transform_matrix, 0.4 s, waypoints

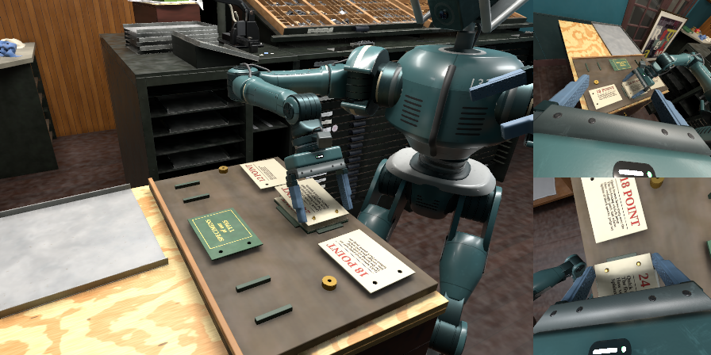R 437 -129 82, 26 45 -85, 87 -50 0, 99. L 439 106 336, 37 -83 -42, -88 -45 13, 110. Base. Camera 1039 117 490, -74 -48 -47, -55 84 2
right matrix: 0.425 0.867 0.261 0.437 0.741 -0.498 0.450 -0.129 0.521 0.002 -0.854 0.082; gripper: 0.099
left matrix: 0.297 -0.882 0.366 0.439 -0.326 -0.454 -0.829 0.106 0.898 0.127 -0.422 0.336; gripper: 0.110
base: 0.000 0.000 0.000

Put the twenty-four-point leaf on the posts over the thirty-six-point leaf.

right matrix: 0.397 0.867 0.301 0.436 0.692 -0.498 0.522 -0.132 0.602 0.001 -0.798 0.073; gripper: 0.094
